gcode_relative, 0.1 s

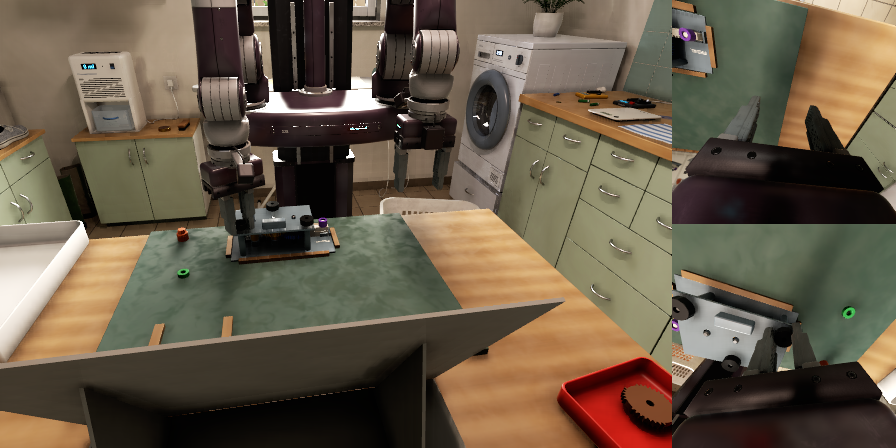R 372 -199 85, -1 0 -100, 47 -88 0, 25. L 380 136 148, 0 0 -100, 0 100 0, 65. Base. Camera 1026 -135 444, -86 15 -49, 17 99 1

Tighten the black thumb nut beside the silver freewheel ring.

T1 G91 G1 X0.0 Y0.0 Z0.0 A0.0 B0.0 C-2.7 S39.8
